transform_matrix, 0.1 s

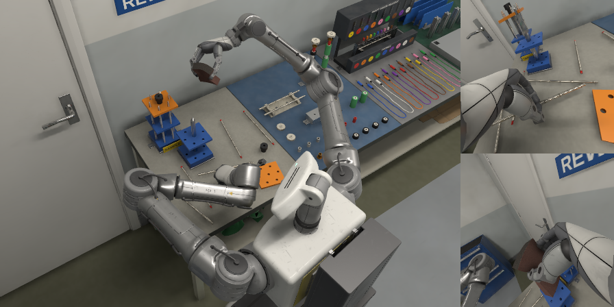R 665 -130 408, -43 73 -54, 86 51 0, 36, tips 13 19 135, 25 73 136, 7 71 136, -11 74 132. L 439 -65 55, 4 -18 -98, -97 -22 0, 0, tips 18 -42 121, 20 -59 122, 7 -49 68, -11 -47 60. Base. Camera -240 538 1362, 47 -42 -78, -65 -76 1
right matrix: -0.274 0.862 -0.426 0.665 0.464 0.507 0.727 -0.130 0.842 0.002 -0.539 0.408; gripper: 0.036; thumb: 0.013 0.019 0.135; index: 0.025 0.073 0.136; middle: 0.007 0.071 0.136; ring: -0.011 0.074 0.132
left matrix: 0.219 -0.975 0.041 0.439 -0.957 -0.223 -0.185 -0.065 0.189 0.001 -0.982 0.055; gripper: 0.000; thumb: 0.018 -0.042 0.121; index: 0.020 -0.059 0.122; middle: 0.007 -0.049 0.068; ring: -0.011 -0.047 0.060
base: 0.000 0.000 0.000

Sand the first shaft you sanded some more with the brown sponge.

right matrix: -0.275 0.862 -0.426 0.664 0.463 0.506 0.727 -0.130 0.843 0.003 -0.539 0.408; gripper: 0.022; thumb: 0.015 0.028 0.135; index: 0.025 0.069 0.135; middle: 0.007 0.068 0.135; ring: -0.011 0.072 0.131
left matrix: 0.332 -0.940 0.071 0.431 -0.920 -0.340 -0.194 -0.068 0.207 -0.001 -0.978 0.032; thumb: 0.020 -0.065 0.109; index: 0.025 -0.038 0.108
